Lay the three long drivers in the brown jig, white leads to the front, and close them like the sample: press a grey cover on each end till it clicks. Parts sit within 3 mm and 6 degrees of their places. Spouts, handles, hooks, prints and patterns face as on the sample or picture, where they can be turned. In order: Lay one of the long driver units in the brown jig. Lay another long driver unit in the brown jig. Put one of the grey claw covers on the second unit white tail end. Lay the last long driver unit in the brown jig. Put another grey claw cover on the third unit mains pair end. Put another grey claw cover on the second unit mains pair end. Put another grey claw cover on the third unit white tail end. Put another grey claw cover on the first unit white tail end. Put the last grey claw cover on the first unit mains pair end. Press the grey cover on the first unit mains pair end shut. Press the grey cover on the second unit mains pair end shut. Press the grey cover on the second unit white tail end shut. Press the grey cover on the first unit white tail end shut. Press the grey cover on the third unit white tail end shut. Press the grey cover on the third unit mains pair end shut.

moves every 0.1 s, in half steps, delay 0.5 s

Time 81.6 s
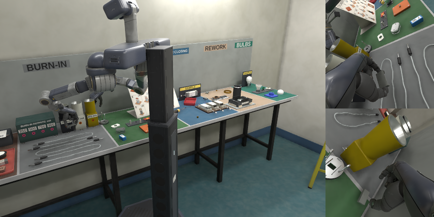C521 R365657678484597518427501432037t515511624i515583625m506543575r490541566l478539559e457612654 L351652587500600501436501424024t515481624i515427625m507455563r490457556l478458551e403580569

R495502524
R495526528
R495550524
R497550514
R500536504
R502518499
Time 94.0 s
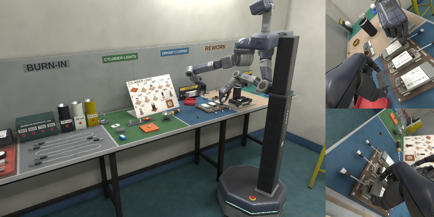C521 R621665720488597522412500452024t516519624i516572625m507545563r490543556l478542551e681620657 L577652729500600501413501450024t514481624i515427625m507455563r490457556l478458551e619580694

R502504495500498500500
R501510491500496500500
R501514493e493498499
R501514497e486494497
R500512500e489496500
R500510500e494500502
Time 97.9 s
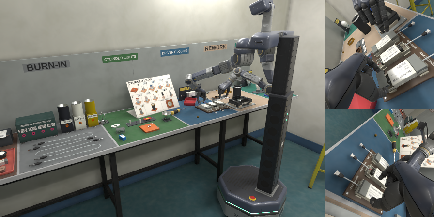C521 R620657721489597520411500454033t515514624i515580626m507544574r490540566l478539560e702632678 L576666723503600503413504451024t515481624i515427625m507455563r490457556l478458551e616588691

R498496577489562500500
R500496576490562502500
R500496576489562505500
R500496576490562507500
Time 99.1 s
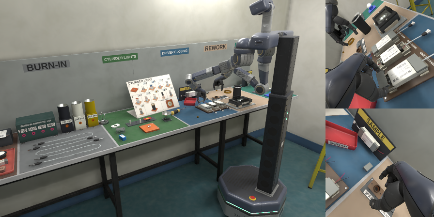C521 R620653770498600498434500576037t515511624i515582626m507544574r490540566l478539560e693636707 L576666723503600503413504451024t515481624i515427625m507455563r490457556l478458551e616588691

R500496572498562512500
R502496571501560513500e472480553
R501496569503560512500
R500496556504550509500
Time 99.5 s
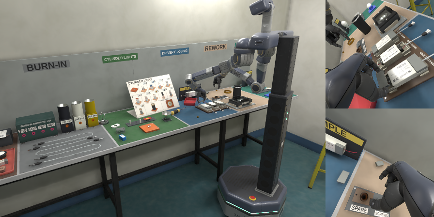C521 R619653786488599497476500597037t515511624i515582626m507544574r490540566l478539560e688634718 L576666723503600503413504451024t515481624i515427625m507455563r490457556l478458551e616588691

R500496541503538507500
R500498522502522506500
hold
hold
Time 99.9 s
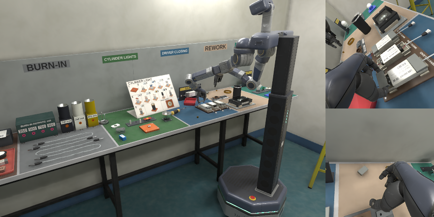C521 R619652803480598504522500598037t515511624i515582626m507544574r490540566l478539560e682630729 L576666723503600503413504451024t515481624i515427625m507455563r490457556l478458551e616588691

hold
R501498497
hold
L501502497
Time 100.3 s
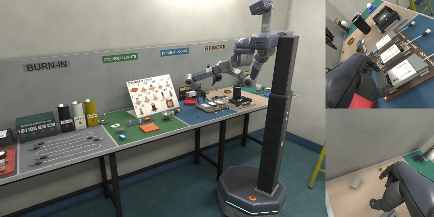C521 R619652810477597510539500592037t515511624i515582626m507544574r490540566l478539560e679628732 L576666723503600503413504451024t515481624i515427625m507455563r490457556l478458551e616588691

L501508497498500501500
L499512498
L499514498e490500498
L501512497
L501510497
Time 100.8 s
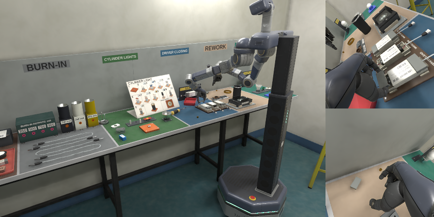C521 R619652810477597510539500592037t515511624i515582626m507544574r490540566l478539560e679628732 L576666723503600503413504451024t515481624i515427625m507455563r490457556l478458551e616588691

L502510495
L502510495
L500508496
hold
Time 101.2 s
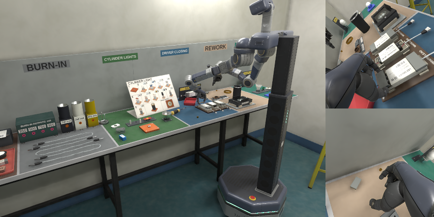C521 R619652809477597510539500592037t515511624i515582626m507544574r490540566l478539560e679628732 L576669723503600502413503451024t515481624i515427625m507455563r490457556l478458551e615589690

hold
hold
L501502497
hold
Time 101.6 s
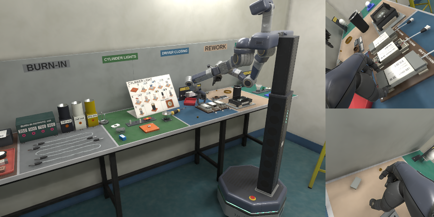C521 R619652809477597510539500592037t515511624i515582626m507544574r490540566l478539560e679628732 L577671723503600502413503451024t515481624i515428625m507455563r490457556l478458551e615590690

hold
hold
R489500509 Lt501487498i502513498
R476504521 Lt500496499i501504499
R461512536 Lt500501500i500499500
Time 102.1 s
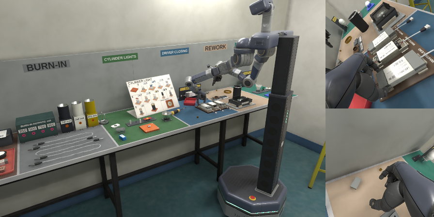C521 R619652809477597510539500592037t515511624i515582626m507544574r490540566l478539560e679628732 L577671723503600502413503451024t515481624i515428625m507455563r490457556l478458551e615590690

R450524547 Lt500502500i500498500
R456544540 Lt500503500i500497500
R469558528 L501496497t500504500i500496500
R484552513 L501478497
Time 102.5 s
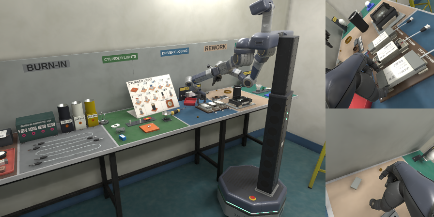C521 R617652811477597510539500592037t515511624i515582626m507544574r490540566l478539560e677627735 L577671723503600502413503451025t515481624i515427625m507455563r490457556l478458551e614590690

R494536502 L500458496t500502500m500501504r500502503l500501503
R501518497 L498440494i500499500m500502507r500503504
R503506497 L489432494t500503500i500496500m500502508r500501505l501502506e498468512
L455440486m500500506r500501503l500501504e466468506
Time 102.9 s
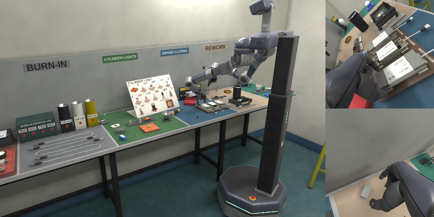C521 R608660820478597509539500592037t515511624i515582626m507544574r490540566l478539560e670621741 L576672723503600502413503451029t515484624i515424625m507455563r490457556l478458551e615590690

L421454481i500496500m500499505r500500502l500500503e426482494
L401474477t501501500r500500502l500500502e405490481
L398488474r500500502e396492470
L398494474
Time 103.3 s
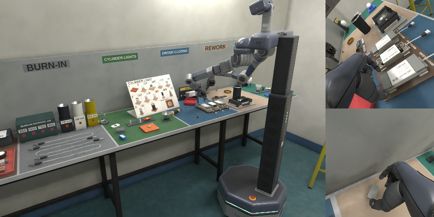C521 R606667821477597510539500592037t515511624i515582626m507544574r490540566l478539560e669621741 L576662723502600502413503451032t514486624i515422625m507457568r490459559l478459553e617585692

L405494475r500500502l501500501
L426494479501500502500r500500502
L450496484
L477498492r500500502l500501501
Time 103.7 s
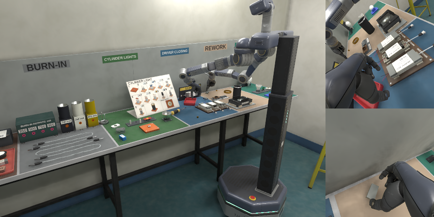C521 R606668822477597510539500592037t515511624i515582626m507544574r490540566l478539560e669621741 L559654719503600502413503451037t515489624i515417625m507456574r490459562l478460557e598582689

hold
R502498499
hold
L503498497
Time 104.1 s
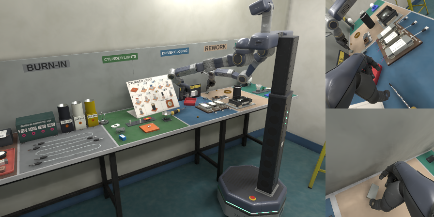C521 R606668821477597510539500592037t515511624i515582626m507544574r490540566l478539560e669621741 L540653714503600501413503451037t515489624i515417625m507456574r490459565l479460559e580581679

hold
R499504498
R499516498
R499526498
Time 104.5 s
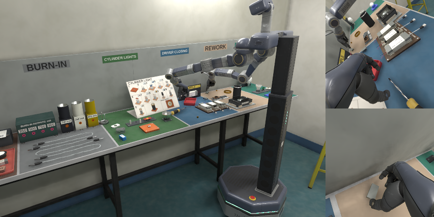C521 R606668822477597510539500592037t515511624i515582626m507544574r490540566l478539560e669621741 L538653714502600502413503451037t515489624i515417625m507456574r490460566l479461560e579581678

R500528500
R500526500t500505500i500496500
R501524497
R500516496t500505500i500496500
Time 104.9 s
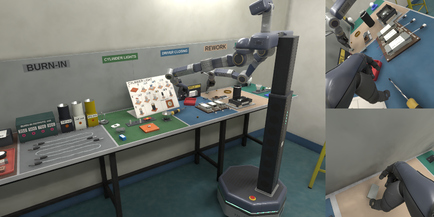C521 R606669822477597510539500592037t515511624i515582626m507544574r490540566l478539560e669621741 L538652714502600502413503451037t515489624i515417625m507456574r490460566l479461560e579581678

R501506497t500504500i500494500
Rt500504500i500494500
Ri500493500
Rt500504500i500493500
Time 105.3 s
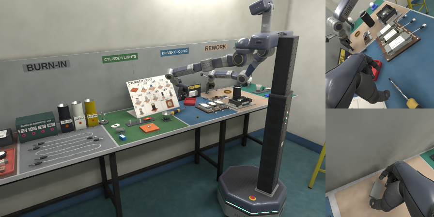C521 R606676822477597510539500592033t515514624i515580626m507544574r490540566l478539560e668621741 L538653714502600502413503451037t515489624i515417625m507456574r490460566l479461560e579581678

Ri501495499
Rt501510498i502489497m500500498r500500498l501500498
Rt501517497i502484496m500500497r500500497
Rt501518496i502484496l501500497
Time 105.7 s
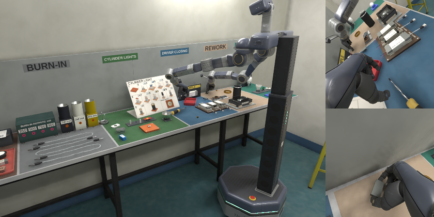C521 R606677822477597510539500592026t515517625i515574626m507544574r490540566l478539560e668621741 L538653714502600502413503451037t515489624i515417625m507456574r490460566l479461560e579581678

R503486497t501519496i502483496m500500497r500500497
R503466497m500500497r500500497l501500497
R500440496500498500500m500500497e504496509
R500416494500496500500m500500497r500500497l500500498e507494512
R502414473500484500500m500500497l500500498
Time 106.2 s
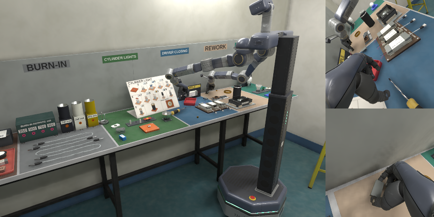C521 R606677822477597510539500592025t515518624i515572625m507544572r490540564l479539558e668621741 L538653714502600502413503451037t515489624i515417625m507456574r490460566l479461560e579581678

R501430441500462500500
R502454417499446498500m500500497r500501498l500501498
R499480405500438500500
R498496399500434500500
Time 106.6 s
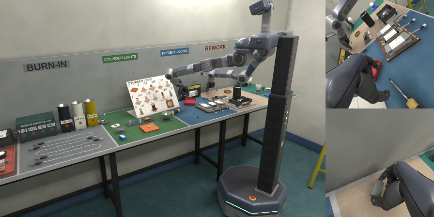C521 R606667821477597509538500592024t515519624i515572625m507544568r490540561l479539555e670621741 L538653714502600502413503451037t515489624i515417625m507456574r490460566l479461560e579581678

R498500399500432500500m500501498r500501498l500501499
R497500399500432500500
R497500399500434500500
R496500398500434500500t502518497r499502499l500501499
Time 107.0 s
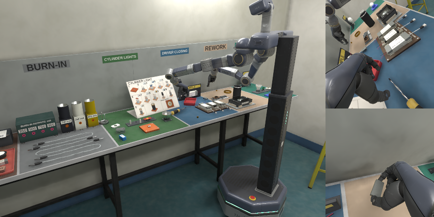C521 R606654808476597502509500600024t515519624i515572625m507544565r490540558l479540553e679628733 L538652714502600502413503451037t515489624i515417625m507456574r490460566l479461560e579581678

R498500399500432500500
R498500399499432498500
R496500398499434498500
R497500399498434501500
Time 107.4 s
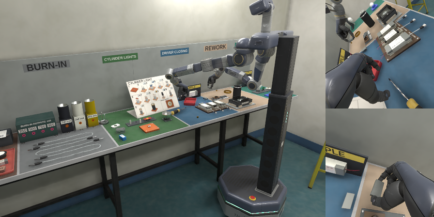C521 R605654785478597491459499591025t515519624i515572625m507545562r490541556l478541552e688634721 L538652714502600502413503451037t515489624i515417625m507456574r490460566l479461560e579581678

R497500399498434501500
R496500398499432498500
R498500397499432498500
R498500397500434500500e498496520
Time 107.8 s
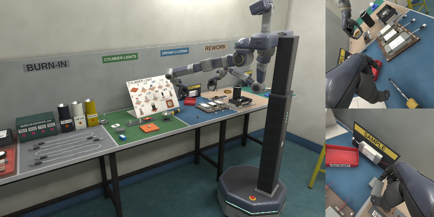C521 R605654763486597482420500560025t515519624i515572625m507545562r490543556l478542551e691635713 L538652714502600502413503451037t515489624i515417625m507456574r490460566l479461560e579581678

R496500398500434500500
R496512404500438500500
R496532408498442501500
R499546431497456499500
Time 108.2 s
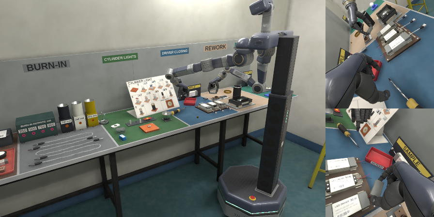C521 R604654740497597477401500514025t516519624i515572625m507545562r490543556l478542551e691635712 L538652714502600502413503451037t515489624i515417625m507456574r490460566l479461560e579581678

R500550463500476500500
R501538487
hold
R502502499
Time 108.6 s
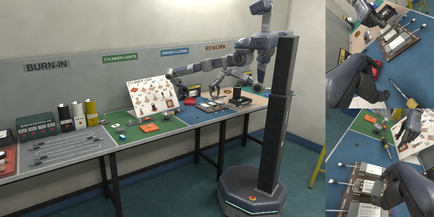C521 R604656719508597478406500466025t516519624i515572625m507545562r490543556l478542551e690635716 L538652714502600502413503451037t515489624i515417625m507456574r490460566l479461560e579581678

R502498499500500500500
hold
R504502498
R507510495
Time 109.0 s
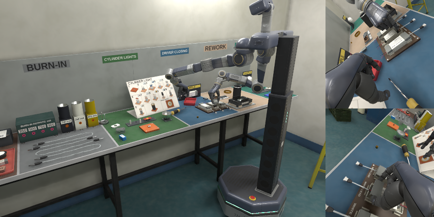C521 R603666711512597479413500451025t516519624i515572625m507545562r490543556l478542551e690635715 L538653714502600502413503451037t515489624i515417625m507456574r490460566l479461560e579581678

R508514492497500499500
R505514496
R502512499500500500500
R500512500
R500510500
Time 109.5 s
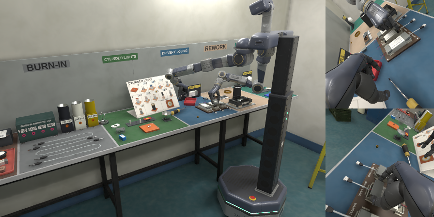C521 R604666711512597479413500451025t516519624i515572625m507545562r490543556l478542551e690635714 L538653714502600502413503451037t515489624i515417625m507456574r490460566l479461560e579581678

R500508500
R502506499
hold
hold
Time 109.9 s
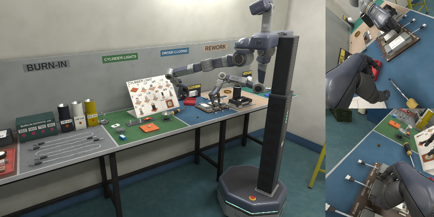C521 R604669711512597478413500451025t516519624i515572625m507545562r490543556l478542551e691635713 L538653714502600502413503451037t515489624i515417625m507456574r490460566l479461560e579581678

Rt501509499i501491499
Rt500499500i500499500
Rt500498500i500501500
Rt500497500i500503500
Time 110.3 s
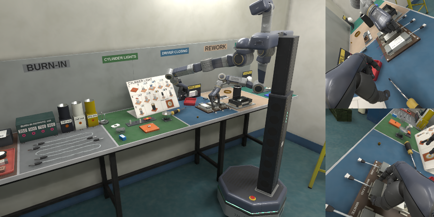C521 R604671711512597478413500451025t516519624i515572625m507545562r490543556l478542551e691635713 L538652714502600502413503451037t515489624i515417625m507456574r490460566l479461560e579581678

Rt500497500i500504500
Rt500496500i500505500m500499503r500499502l500499501
Rt500498500m500499506r501497503l501497503
Rm500500507r500498506l500499504
Rt500501500m500500506r500499504l501498504
Rm500500506r500500503l501499506
Rr500500502
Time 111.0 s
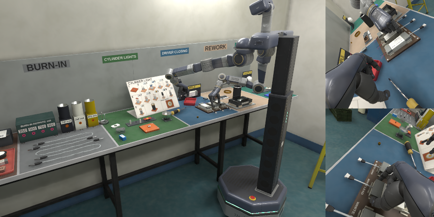C521 R604671711512597478413500451031t516514625i515577626m507545563r490543556l478542551e691635713 L538653714502600502413503451037t515489624i515417625m507456574r490460566l479461560e579581678

Rr500500502
Rm500500501r500500502
Rr500500502
R502490499r500500502
